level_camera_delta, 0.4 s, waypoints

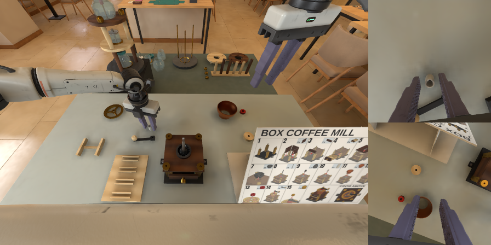R 228 236 318, 0 100 0, -97 0 -25, 39. L -164 515 346, 0 100 1, 96 0 -26, 36. Base. Head 0 54. Camera 539, 0 81 58, 100 0 0

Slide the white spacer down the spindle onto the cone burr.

R500500500 L500501501500500500464 B500500500
